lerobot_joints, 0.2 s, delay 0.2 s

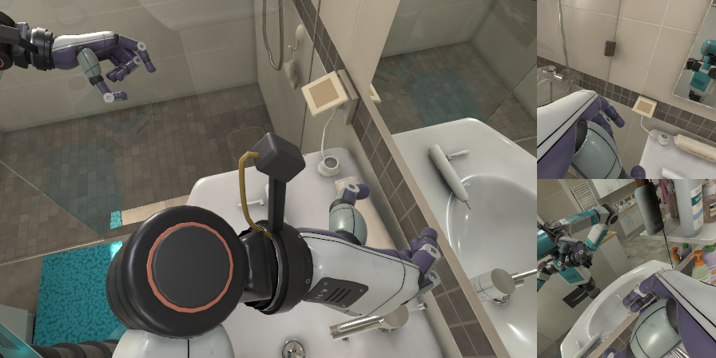R joints 25 120 10 125 -108 86 -23, 431 -447 1325, 86 -5 -51, -14 -98 -15, 60, tips 15 10 122, 21 84 123, 4 85 123, -12 85 120, -28 88 105. L joints 65 37 -33 118 66 -72 76, 519 18 1196, 0 -79 -62, -100 6 -8, 34, tips 15 -11 113, 15 -84 114, 7 -37 87, -9 -31 78, -19 -32 71. Torso joints 394. Camera 263 -408 1633, 41 25 -88, 51 -86 -1
{"right_j1.pos": 24.6, "right_j2.pos": 119.8, "right_j3.pos": 9.5, "right_j4.pos": 125.3, "right_j5.pos": -107.6, "right_j6.pos": 86.1, "right_j7.pos": -23.3, "right_grip.pos": 64, "right_thumb_x.pos": 15.0, "right_thumb_y.pos": 10.0, "right_thumb_z.pos": 122.2, "right_index_x.pos": 21.2, "right_index_y.pos": 84.5, "right_index_z.pos": 122.8, "right_middle_x.pos": 4.0, "right_middle_y.pos": 84.7, "right_middle_z.pos": 123.0, "right_ring_x.pos": -12.5, "right_ring_y.pos": 84.8, "right_ring_z.pos": 119.7, "right_little_x.pos": -27.5, "right_little_y.pos": 87.5, "right_little_z.pos": 104.7, "left_j1.pos": 65.1, "left_j2.pos": 36.8, "left_j3.pos": -33.2, "left_j4.pos": 118.4, "left_j5.pos": 66.4, "left_j6.pos": -72.5, "left_j7.pos": 76.1, "left_grip.pos": 37, "left_thumb_x.pos": 15.4, "left_thumb_y.pos": -11.2, "left_thumb_z.pos": 112.7, "left_index_x.pos": 15.1, "left_index_y.pos": -84.0, "left_index_z.pos": 114.1, "left_middle_x.pos": 6.5, "left_middle_y.pos": -36.8, "left_middle_z.pos": 86.7, "left_ring_x.pos": -8.8, "left_ring_y.pos": -31.5, "left_ring_z.pos": 78.5, "left_little_x.pos": -18.7, "left_little_y.pos": -32.1, "left_little_z.pos": 70.9, "t1.pos": 394.0}

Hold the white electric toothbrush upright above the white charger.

{"right_j1.pos": 33.2, "right_j2.pos": 114.7, "right_j3.pos": 7.2, "right_j4.pos": 127.1, "right_j5.pos": -97.9, "right_j6.pos": 92.1, "right_j7.pos": -14.9, "right_grip.pos": 55, "right_thumb_x.pos": 15.1, "right_thumb_y.pos": 8.7, "right_thumb_z.pos": 122.2, "right_index_x.pos": 21.2, "right_index_y.pos": 79.9, "right_index_z.pos": 122.8, "right_middle_x.pos": 4.0, "right_middle_y.pos": 80.2, "right_middle_z.pos": 123.0, "right_ring_x.pos": -12.5, "right_ring_y.pos": 81.9, "right_ring_z.pos": 119.8, "right_little_x.pos": -27.5, "right_little_y.pos": 81.9, "right_little_z.pos": 106.5, "left_j1.pos": 64.7, "left_j2.pos": 34.5, "left_j3.pos": -35.2, "left_j4.pos": 112.6, "left_j5.pos": 71.7, "left_j6.pos": -65.8, "left_j7.pos": 54.4, "left_grip.pos": 13, "left_thumb_x.pos": 17.2, "left_thumb_y.pos": -27.0, "left_thumb_z.pos": 104.2, "left_index_x.pos": 17.1, "left_index_y.pos": -68.5, "left_index_z.pos": 105.6, "left_middle_x.pos": 6.6, "left_middle_y.pos": -36.7, "left_middle_z.pos": 86.5, "left_ring_x.pos": -8.8, "left_ring_y.pos": -31.0, "left_ring_z.pos": 77.6, "left_little_x.pos": -18.1, "left_little_y.pos": -32.2, "left_little_z.pos": 71.0, "t1.pos": 394.0}
